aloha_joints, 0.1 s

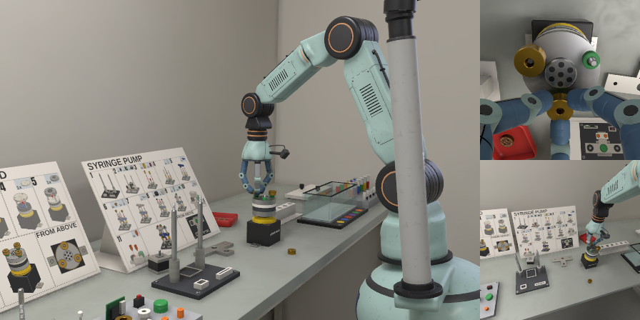R joints 13 13 105 2 55 -76, 438 -99 1056, 0 -1 -100, 47 88 0, 15, tips 0 -16 146, 14 7 146, -14 8 146. Torso joints 290. Base. Camera -259 1156 1340, 51 -85 -13, -86 -52 1
[0.222, 0.232, 1.834, 0.026, 0.953, -1.319, 0.11, 0.000, -0.016, 0.146, 0.014, 0.007, 0.146, -0.014, 0.008, 0.146, 0.290, 0.000, 0.000, 0.000]

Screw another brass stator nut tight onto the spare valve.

[0.226, 0.234, 1.828, 0.035, 0.963, -0.882, 0.00, 0.000, 0.005, 0.134, -0.013, -0.006, 0.127, 0.012, -0.008, 0.127, 0.290, 0.000, 0.000, 0.000]
